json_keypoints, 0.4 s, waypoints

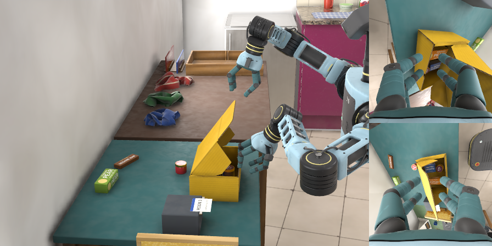R 465 -91 321, 30 0 -95, -94 20 -29, 36, tips 19 -26 131, 19 26 131, -19 26 131, -19 -26 131. L 439 96 128, 55 -20 -81, 83 21 51, 29, tips 19 22 131, 19 -22 131, -19 -22 131, -19 22 131. Base. Camera 425 1662 889, 13 -92 -37, -99 -12 -3
{"right": {"points": [429.1, -91.1, 435.3, 491.3, -96.0, 329.1, 439.2, -85.2, 312.7], "thumb": [18.6, -26.0, 131.2], "index": [18.6, 25.8, 131.2], "middle": [-18.6, 25.9, 131.1], "ring": [-18.6, -26.4, 130.5]}, "left": {"points": [373.3, 120.2, 225.4, 459.4, 100.9, 140.6, 418.8, 90.8, 115.6], "thumb": [19.0, 22.5, 131.2], "index": [18.6, -22.5, 131.0], "middle": [-18.6, -22.4, 131.3], "ring": [-18.6, 22.1, 131.0]}, "base": [0.0, 0.0, 0.000]}

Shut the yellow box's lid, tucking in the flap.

{"right": {"points": [445.5, -28.6, 434.0, 518.4, -27.7, 334.7, 467.2, -28.0, 312.7], "thumb": [18.6, -26.6, 131.4], "index": [18.6, 25.9, 130.6], "middle": [-18.6, 25.9, 131.2], "ring": [-18.6, -27.0, 130.6]}, "left": {"points": [393.1, 102.4, 182.9, 479.3, 82.3, 98.3, 438.4, 75.6, 72.4], "thumb": [19.0, 22.4, 131.2], "middle": [-18.6, -22.5, 131.2], "ring": [-18.6, 22.7, 131.1]}, "base": [0.2, 0.1, 0.000]}
